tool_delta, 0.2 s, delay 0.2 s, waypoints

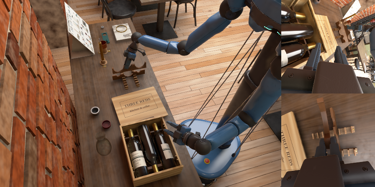R -103 1134 1121, -35 89 -30, -26 22 94, 13. L 147 1045 582, -63 37 68, 31 -68 66, 36. Base. Camera 1264, 0 79 61, 100 0 0

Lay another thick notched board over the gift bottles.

R488422504533501513487 L487522510497500473500 B500500500
